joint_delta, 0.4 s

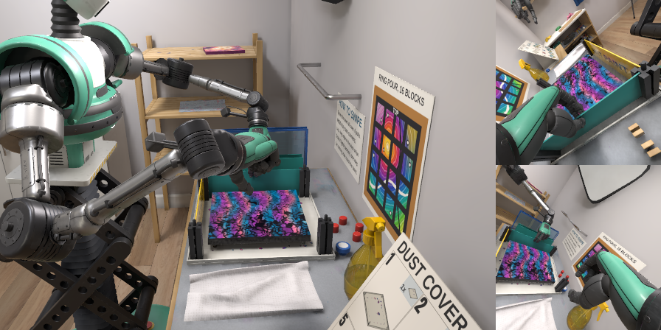R joints 14 46 24 100 103 -89 -52, 448 -348 299, 24 41 -88, 44 76 47, 17, tips 15 24 124, 16 69 126, 7 44 74, -10 40 66, -21 39 60. L joints 68 49 -79 89 110 -60 -67, 472 121 105, 0 -6 -100, 6 100 -6, 1, tips 15 -39 124, 23 -55 125, 6 -54 126, -10 -43 56, -22 -42 51. Torso joints 288. Base. Camera 414 -1032 613, 3 92 -39, 100 -4 -2

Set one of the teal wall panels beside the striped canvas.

R500500500500500500500499t501500500i500500500m500500500r500500499l500500500 L500500500500500500500513t500507500i500494500m500493500r500501502l501502504 B500500500
